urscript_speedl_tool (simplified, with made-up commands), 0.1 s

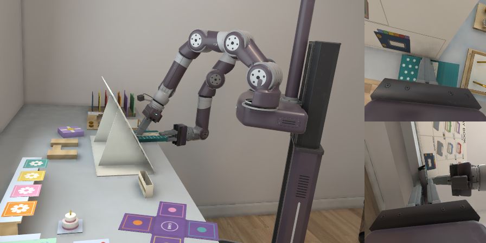R -50 449 1433, -82 0 -57, 0 -100 0, 15. L -149 427 1408, -46 87 -16, -34 -1 94, 0. Base. Camera 1278, 2 25 97, 100 -9 0

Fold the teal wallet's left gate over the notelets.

right: speedl(in_tool([0.000, 0.000, 0.000, 0.00, 0.00, 0.00]), a=5)
right: rq_move(222)
left: speedl(in_tool([0.008, 0.001, -0.013, 0.00, 0.00, 0.00]), a=5)
left: rq_move(255)
set_base([0.000, 0.000, 0.00])
